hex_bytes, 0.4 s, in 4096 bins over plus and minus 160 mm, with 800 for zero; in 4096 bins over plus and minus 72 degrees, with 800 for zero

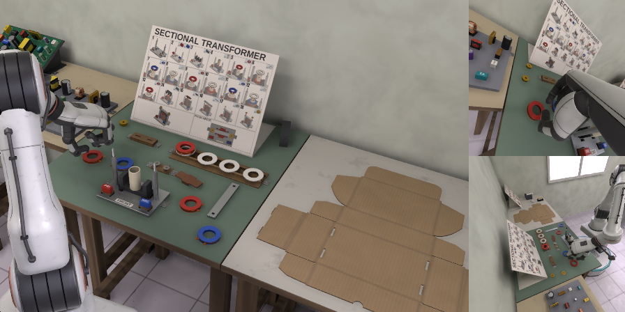R -346 862 1195, 9 99 6, 78 -11 61, 6, tips 24 46 155, 25 87 157, 9 61 105, -14 57 94, -30 56 85. Base. Camera 899, 3 58 81, 100 -5 0

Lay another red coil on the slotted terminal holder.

8607178C080580B74AF38800800800800800800800800800800800800800800800800800800
